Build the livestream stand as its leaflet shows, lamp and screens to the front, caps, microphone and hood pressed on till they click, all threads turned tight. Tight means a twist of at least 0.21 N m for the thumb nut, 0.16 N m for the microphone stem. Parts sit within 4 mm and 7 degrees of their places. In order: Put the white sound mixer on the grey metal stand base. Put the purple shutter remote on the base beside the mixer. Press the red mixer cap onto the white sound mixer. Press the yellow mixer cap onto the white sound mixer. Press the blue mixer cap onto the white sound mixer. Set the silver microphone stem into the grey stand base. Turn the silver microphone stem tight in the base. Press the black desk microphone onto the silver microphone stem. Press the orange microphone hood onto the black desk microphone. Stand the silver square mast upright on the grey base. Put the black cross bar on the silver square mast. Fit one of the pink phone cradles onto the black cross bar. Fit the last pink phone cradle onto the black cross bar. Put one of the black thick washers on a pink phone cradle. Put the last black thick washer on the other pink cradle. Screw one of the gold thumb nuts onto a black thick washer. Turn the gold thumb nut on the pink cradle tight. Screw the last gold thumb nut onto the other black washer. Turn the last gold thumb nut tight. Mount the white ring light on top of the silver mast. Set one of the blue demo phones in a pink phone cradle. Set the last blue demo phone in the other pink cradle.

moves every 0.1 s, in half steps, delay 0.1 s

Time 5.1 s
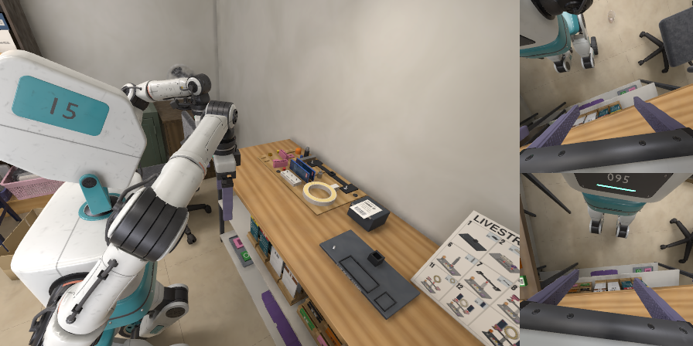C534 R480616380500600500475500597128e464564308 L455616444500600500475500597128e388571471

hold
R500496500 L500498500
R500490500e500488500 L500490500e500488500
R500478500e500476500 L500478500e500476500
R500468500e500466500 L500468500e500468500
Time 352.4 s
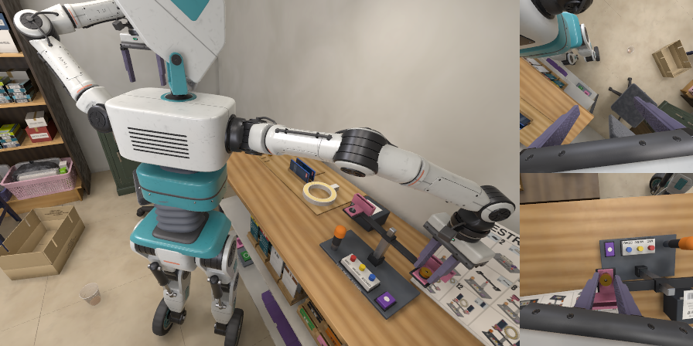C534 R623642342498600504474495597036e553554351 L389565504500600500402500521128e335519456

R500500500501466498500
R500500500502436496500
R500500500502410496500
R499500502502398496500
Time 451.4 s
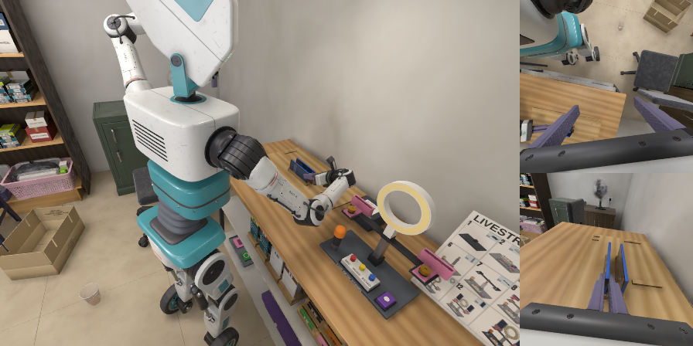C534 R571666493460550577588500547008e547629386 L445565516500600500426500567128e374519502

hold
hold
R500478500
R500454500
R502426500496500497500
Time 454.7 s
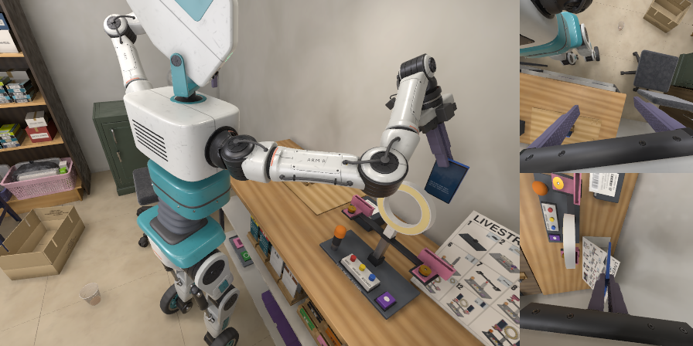C534 R634576380552581472580466550008e565563346 L445565516500600500426500567128e374519502

R507522410484506516500e487492473
R496536418487508524500e487488479
R489548423490510531500e490488487
R488556433491508529500e495496491
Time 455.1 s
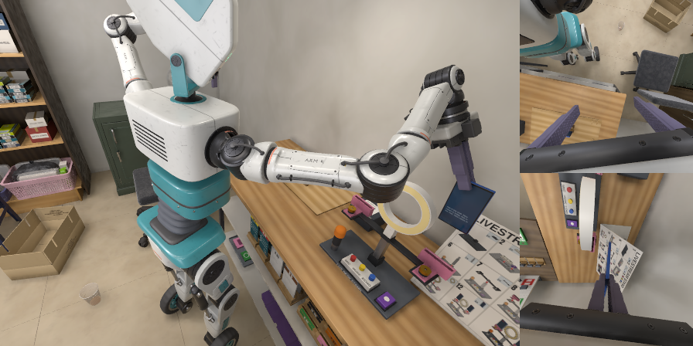C534 R635583360537584460586484548008e562561341 L445566516500600500426500567128e374519502

R488560447493506525500
R492552469496504515500
R497540488
R498522500
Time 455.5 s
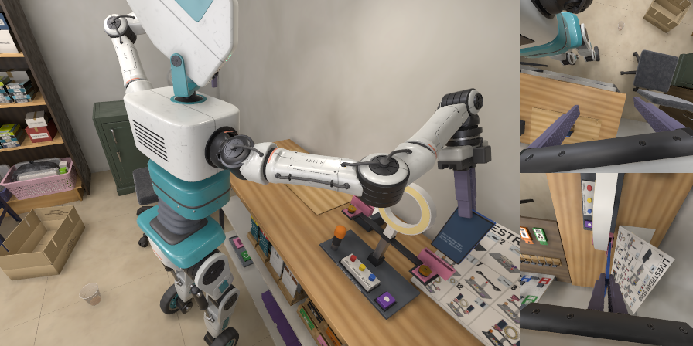C534 R633595350522587456589500545008e561562339 L445565516500600500426500567128e374519502

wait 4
R500498500
hold
hold
R500500500
R502506500500502500500
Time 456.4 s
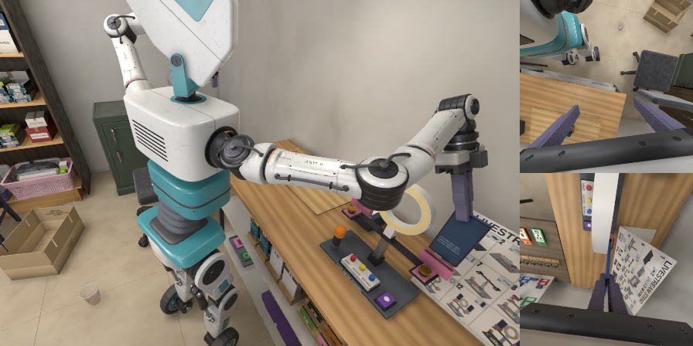C534 R633597350522587456589500545008e561563338 L445565516500600500426500567128e374519502

R502510500
R502510500500502502500
R500510500
R500510502
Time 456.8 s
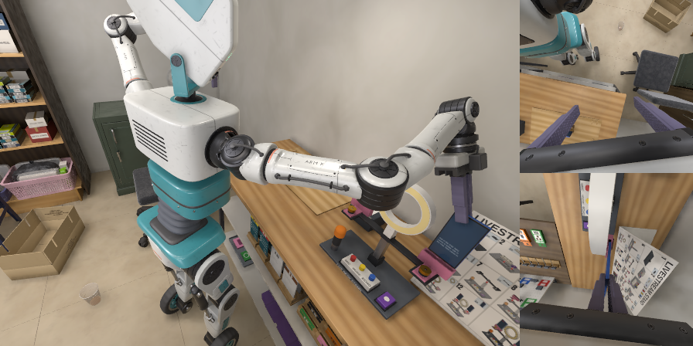C534 R633599350521587456590500544008e561564338 L445565516500600500426500567128e374519502

R500510500
R500510500
R500510500
R500510500
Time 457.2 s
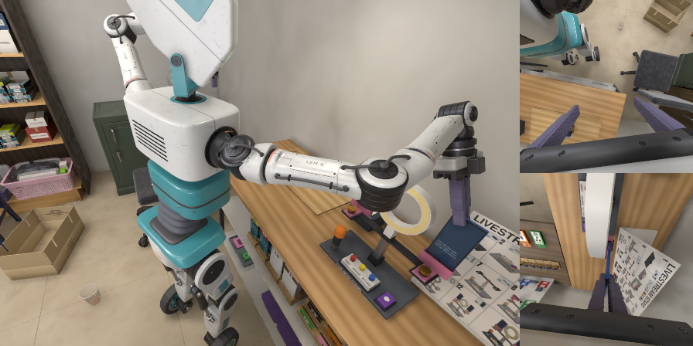C534 R633601350521587456590500544008e561564338 L445565516500600500426500567128e374519502

R500510500
R500510500
R500510500
R500510500
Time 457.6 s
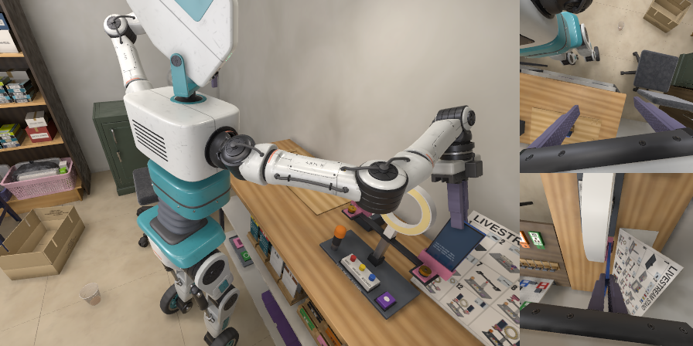C534 R633604350521587456590501544008e561565338 L445565516500600500426500567128e374519502

R500510500
R498510500
R498510500
R500508500
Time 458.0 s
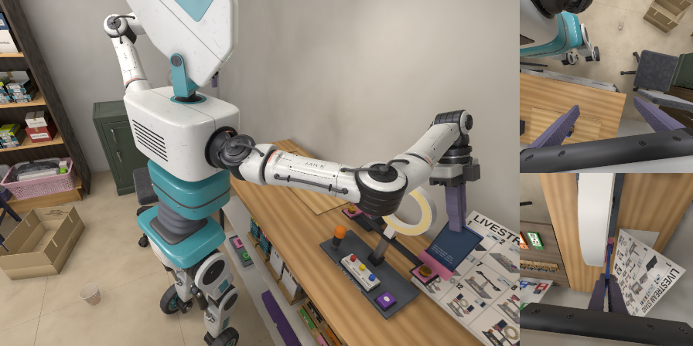C534 R633606350521587456590501544008e560566337 L445565516500600500426500567128e374519502

R502508498
R502508496502500502500
R503508496504498502500
R503508496504498502500
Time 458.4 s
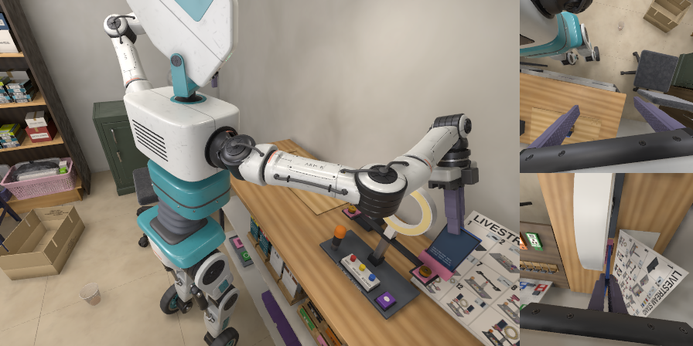C534 R633609350520588456590501544008e560567337 L445565516500600500426500567128e374519502

R503508496504500502500
R503506496504500503500
R503506496504498503500
R502504498
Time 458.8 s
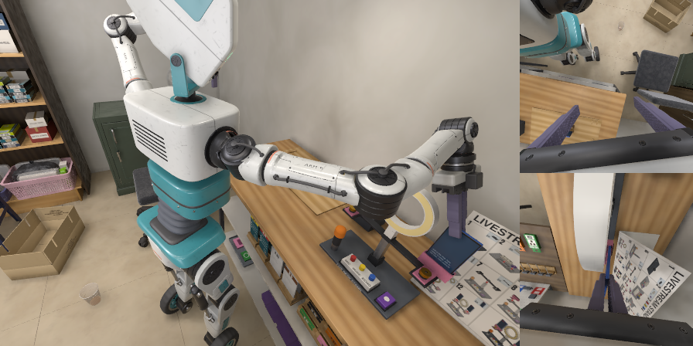C534 R634610349519589460590501544008e560567336 L445565516500600500426500567128e374519502

R500502500502500500500
hold
hold
R500502500500500502510
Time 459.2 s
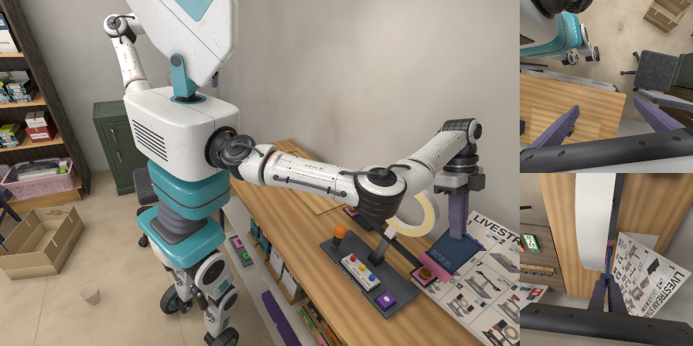C534 R635611348519590461589500545008e560567336 L445565516500600500426500567128e374519502

hold
hold
hold
hold
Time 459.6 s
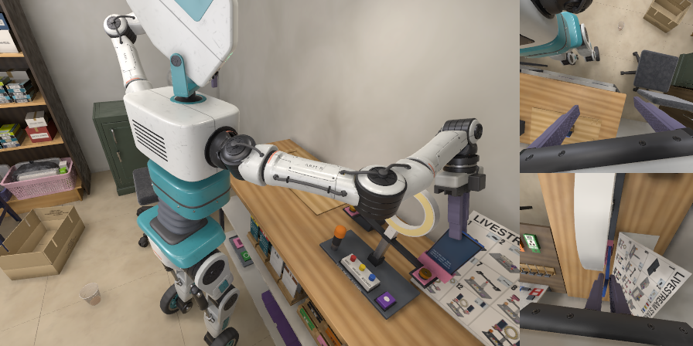C534 R635611348519590461589501545018e560567336 L445565516500600500426500567128e374519502

hold
hold
hold
R497482508
R492460517
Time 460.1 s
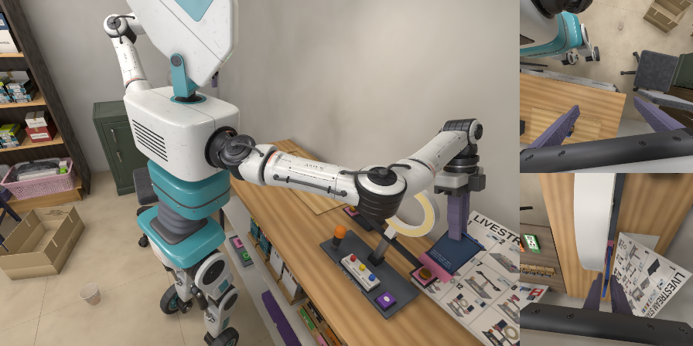C534 R634611348518590461589501545018e560567336 L445565516500600500426500567128e374519502

R489436524
R487418524500500500503
R492410519e503452526
R495408511500500500505e497430527
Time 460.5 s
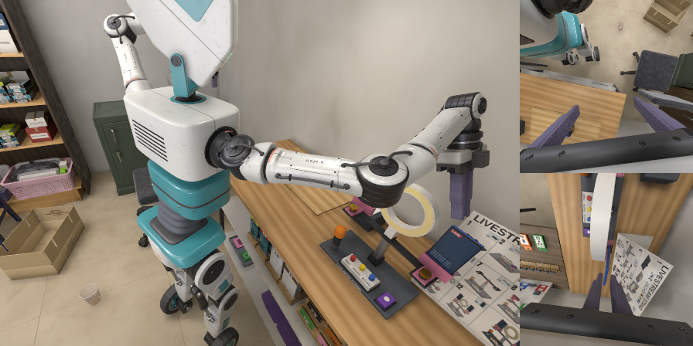C534 R632595353519590462589501545018e561563339 L445565516500600500426500567128e374519502

R487418530506500503500e494424531
R477438559513502507500e492430537
R470468586519500510500e496450537
R464498601522500512500e502474530
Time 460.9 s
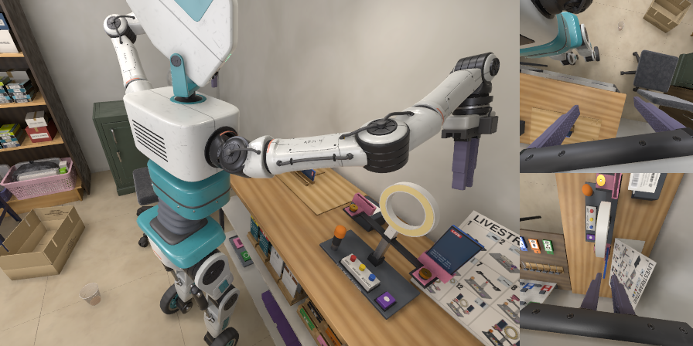C534 R629579363516593468589501545023e560547347 L445565516500600500426500567128e374519502

R462516603524500513500e505492524
R462522603524498513500
R462524603524500513500
R462524603524500513500
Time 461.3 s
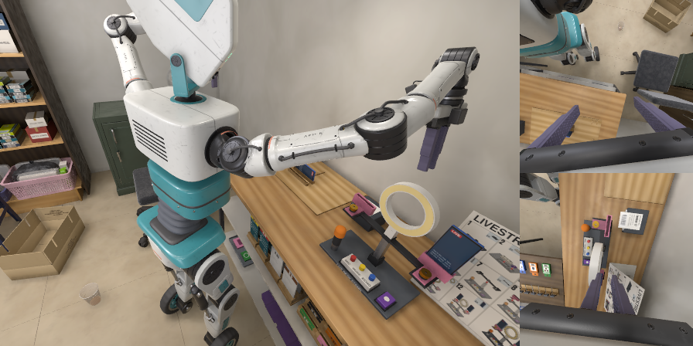C534 R620582386506599485589501546023e561544352 L445565516500600500426500567128e374519502

R464524603526500511500
R464524603526500511500
R462522603526498513500
R462522605526498513500e507504521
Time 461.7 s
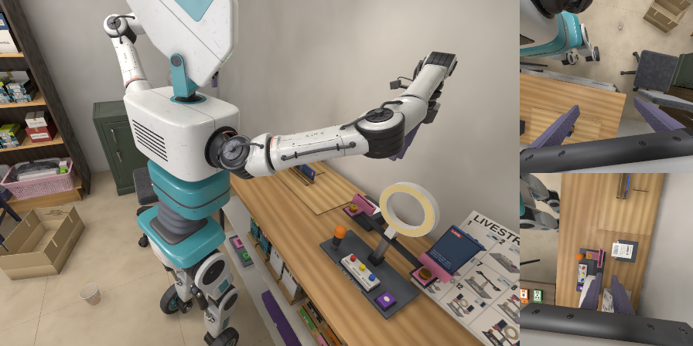C534 R612587409497600503589501546023e563546357 L445565516500600500426500567128e374519502

R464522603524500511500
R464520603524500511500
R462520603526500513500
R464522603526500513500
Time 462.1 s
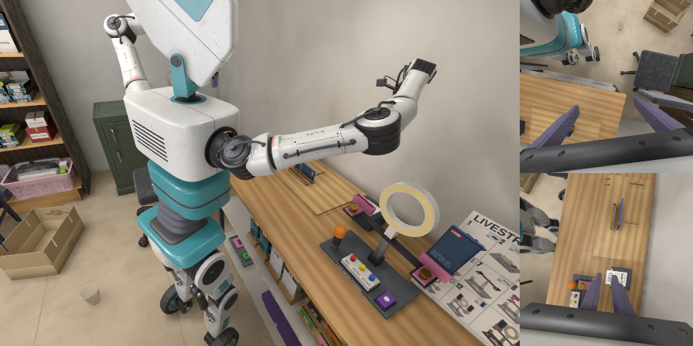C534 R603592432488597520588502547023e565547363 L445565516500600500426500567128e374519502

R464520601524500511500
R464518601524500511500e507512525
R464520603526500511500e507512527
R464522601526500511500
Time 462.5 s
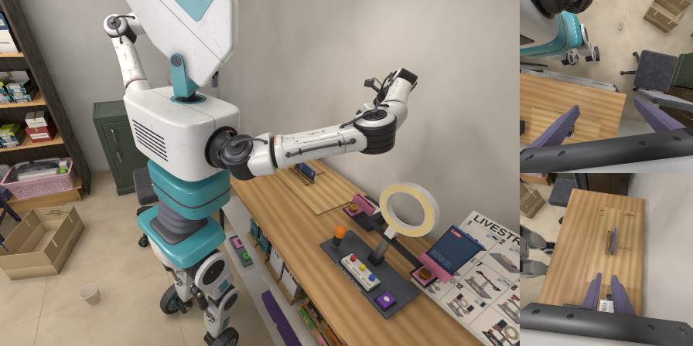C534 R595596455479591537588502547023e567550369 L445565516500600500426500567128e374519502

R464526599526500511500
R466532599524500511500
R467540595522500512500
R470548588521500510500
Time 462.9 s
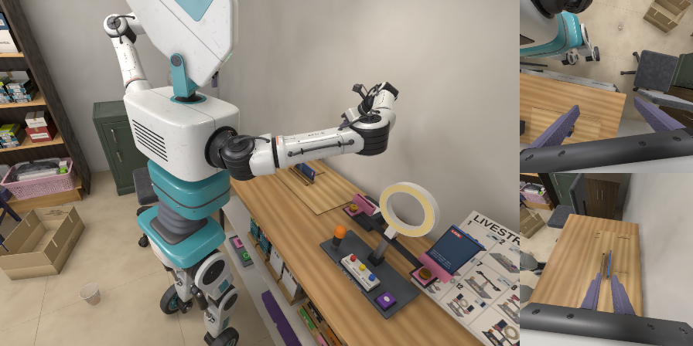C534 R586603478471580552588501547023e569556377 L445565516500600500426500567128e374519502

R473560580521500508500
R474570572519500508500
R479580561517500506500e501546528
R484588552513500505500
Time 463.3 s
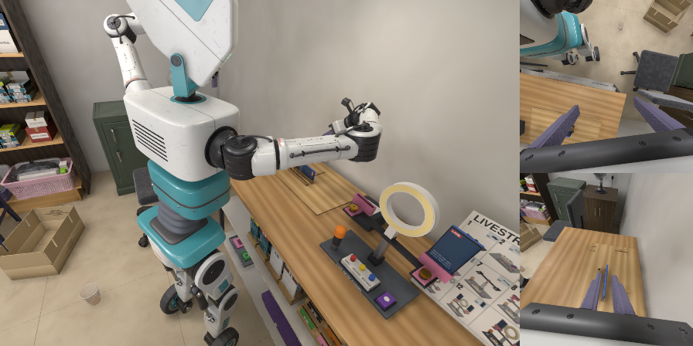C534 R580617495465570562588501548023e570566385 L445565516500600500426500567128e374519502

R489594540511500505500
R491598527508502503500
R496596517504502502500
R497590508502500500500
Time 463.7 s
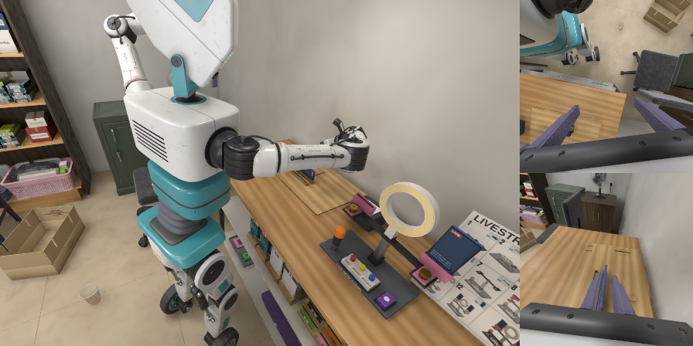C534 R577638503463564567588501548023e569578391 L445565516500600500426500567128e374520502

R498572504
R500548500
R502524498
hold
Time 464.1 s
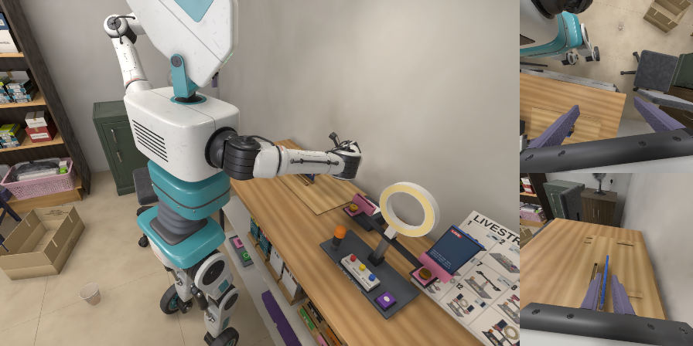C534 R577652504463564567588500548023e567587395 L445565516500600500426500567128e374520502

hold
hold
R500500500
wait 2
R500510498
R500522496500502500500
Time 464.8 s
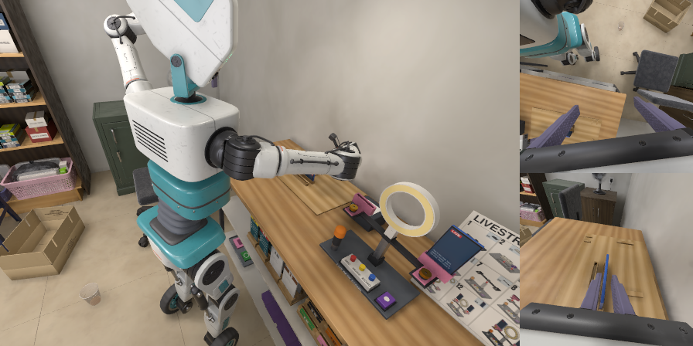C534 R577652504463564567588500548023e567588395 L445565516500600500426500567128e374520502

R498532496
R500534498500502500500
R500536498
R500534500
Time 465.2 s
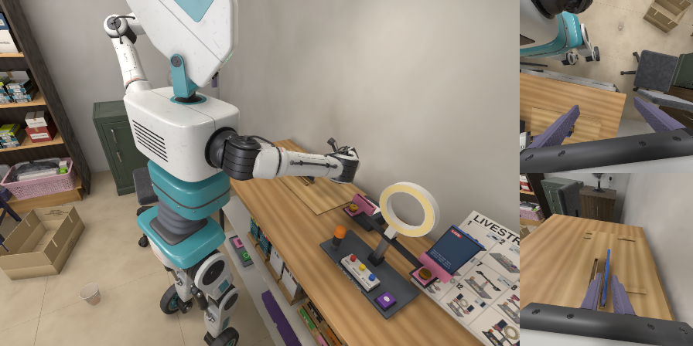C534 R577659503464564568588500547023e567591395 L445565516500600500426500567128e374520502

R500526500
R500518500
R500510500
hold
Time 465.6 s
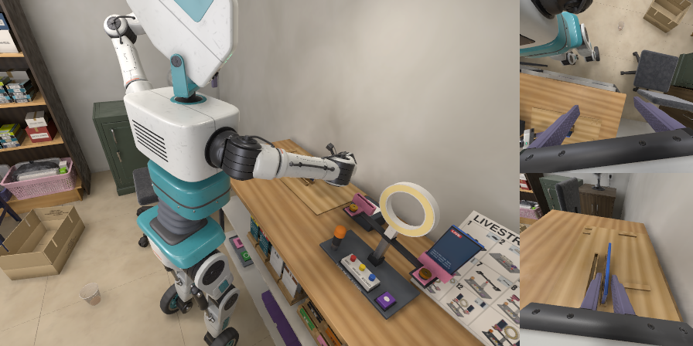C534 R577665503464564568589500546023e565595397 L445565516500600500426500567128e374520502

hold
R500500500500500500477
hold
hold
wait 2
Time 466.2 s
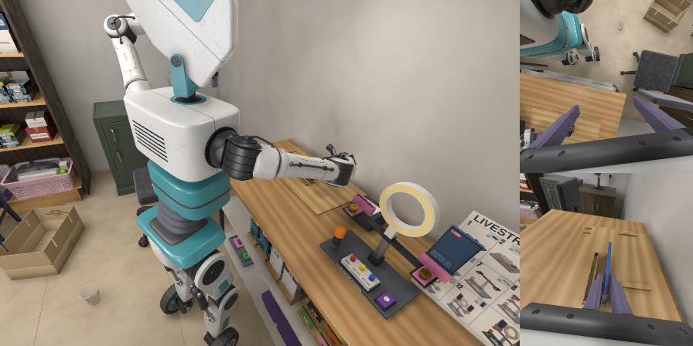C534 R577665503464564568589500546008e565595397 L445565516500600500426500567128e374520502

hold
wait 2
R500478500
R502454498
R505428487496500497500e519440478
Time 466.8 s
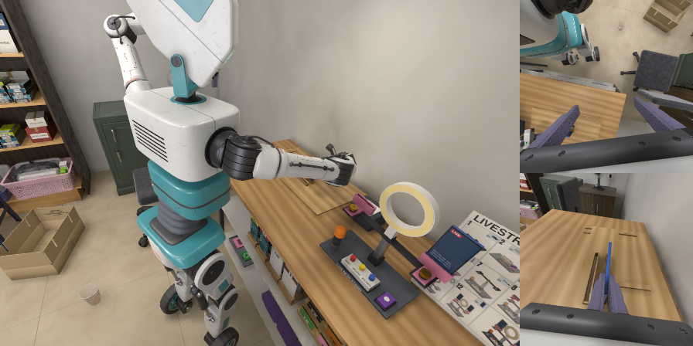C534 R577664503464564568589500547008e566594396 L445566517500600500426500567128e374520502

R508414469489500493500
R514420446478500488500
R517436427470500485500
R523444421468500484500
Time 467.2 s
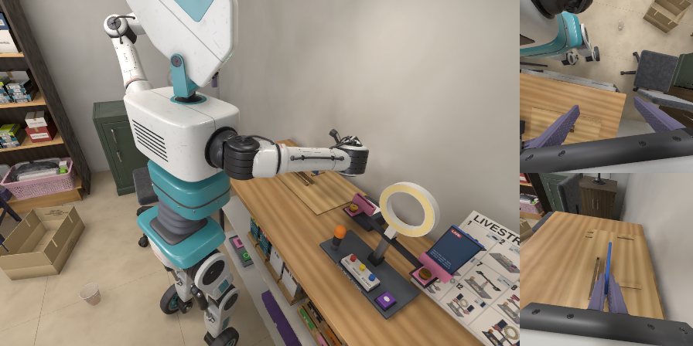C534 R579647496469573561589499546008e570578389 L445565516500600500426500567128e374520502

R522446419466500484500
R522446417466500484500
R522444417466498484500
R522444417466498484500
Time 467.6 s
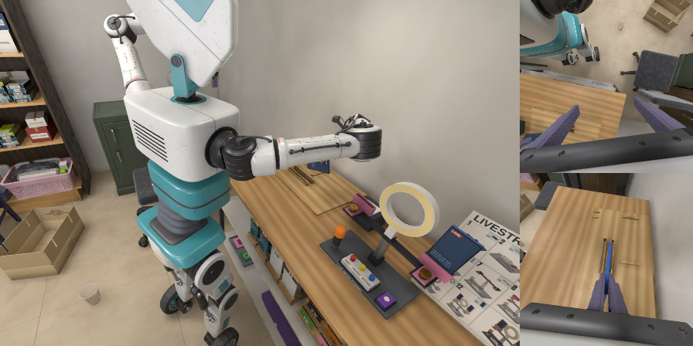C534 R584635478480589541589499546008e570562382 L445565516500600500426500567128e374520502

R524444417466500482500
R524444417466500482500e485446492
R522442415466500484500
R522442417466500484500
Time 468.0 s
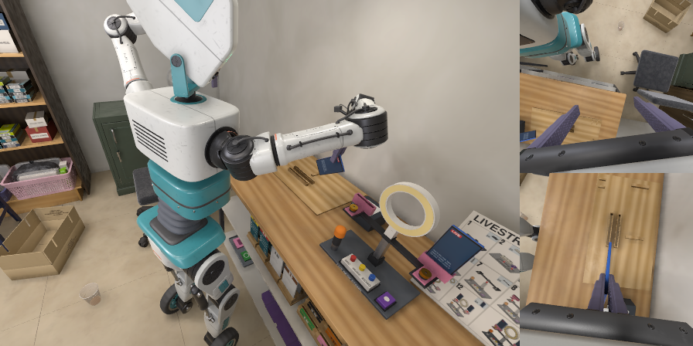C534 R589622459492598516589499546008e567550379 L445565516500600500426500567128e374519502

R524442417464498482500e490476497
R524440417464498482500e492480497
R522438417466500482500e487470495
R522436417466500482500
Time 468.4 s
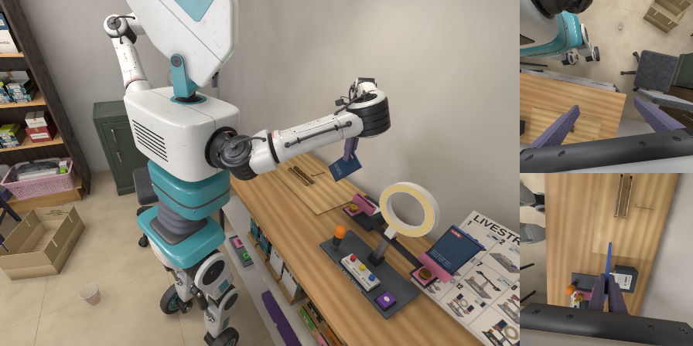C534 R594610440506599490589500546008e565543377 L445565516500600500426500567128e374519502

R522436417464500484500
R522438417464500484500
R522446419466500482500
R519478427468498484500
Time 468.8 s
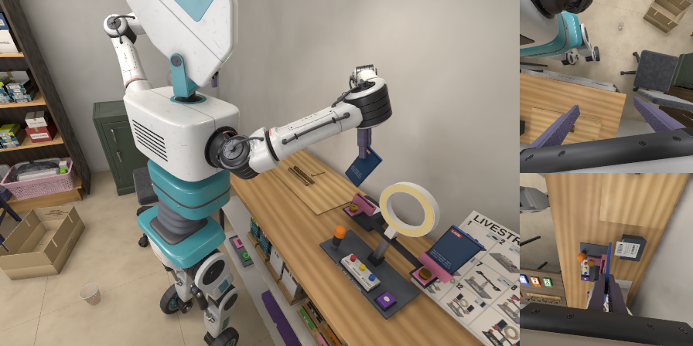C534 R599596422519592465589500546008e561537375 L445565516500600500426500567128e374519502

R515514442474498489500
R510534467485500494500
R503536490
R500522500
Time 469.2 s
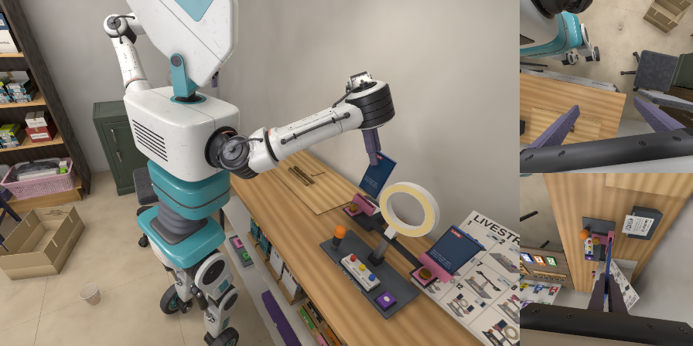C534 R603597409527582449588500547008e561537372 L445565516500600500426500567128e374519502

hold
hold
hold
hold
R498498500498500500500
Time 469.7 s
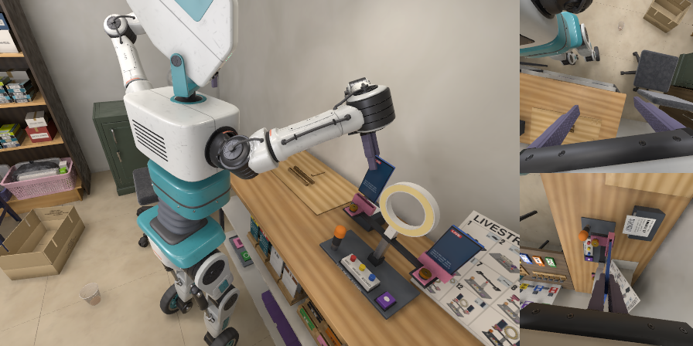C534 R603600409527582449588500547008e562538372 L445565516500600500426500567128e374519502

hold
hold
hold
R502502500500502500500
R502506500500504500500
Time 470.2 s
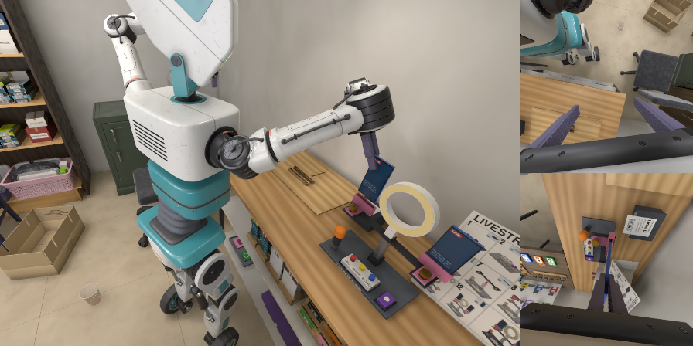C534 R603599409527581448588501547008e562538372 L445565516500600500426500567128e374519502

R502508500498504500500
R502508502
R500510502
R498510500500500500500
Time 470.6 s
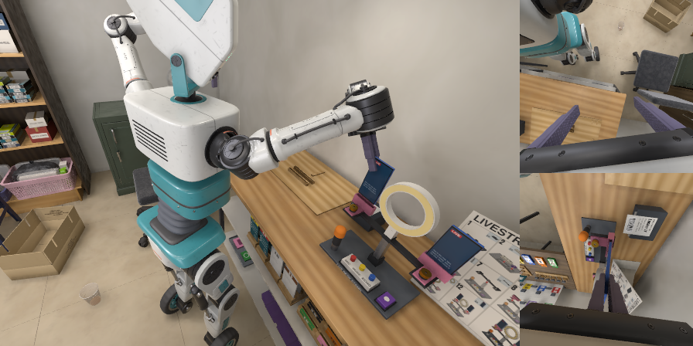C534 R603601409525581447590501545008e563539374 L445565516500600500426500567128e374519502

R498510500
R500510500
R500510500
R500510502
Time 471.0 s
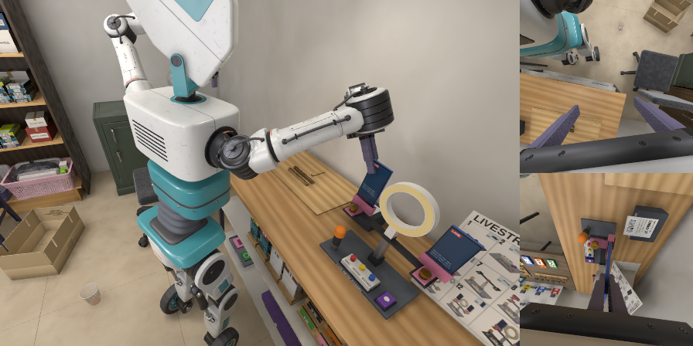C534 R603604409525581447590501545008e563540374 L445565516500600500426500567128e374519502

R498510502
R498510502
R498510500e498498502
R500510500
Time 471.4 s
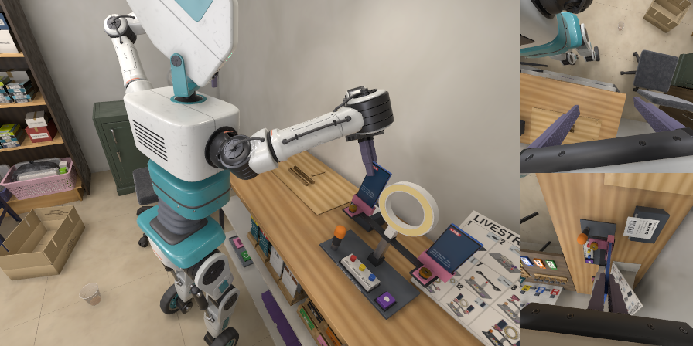C534 R603606409525581447590501545008e563541374 L445565516500600500426500567128e374519502

R500510502
R498510502
R498510502
R498510502
